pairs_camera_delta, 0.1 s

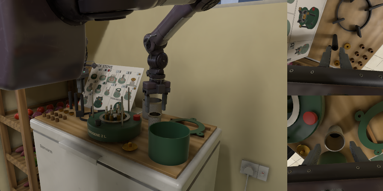R 52 57 847, -2 97 26, 90 -9 42, 69. L -357 -30 1114, -2 97 25, -24 24 -94, 20. Base. Camera 407, 2 -97 -25

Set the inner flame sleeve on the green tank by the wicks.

R: position x=-1 y=+10 z=+3 rotation rx=-0.2 ry=-0.1 rz=-0.5 | L: position x=+0 y=+0 z=+0 | base forward=+0 left=+0 turn_left=+0.0
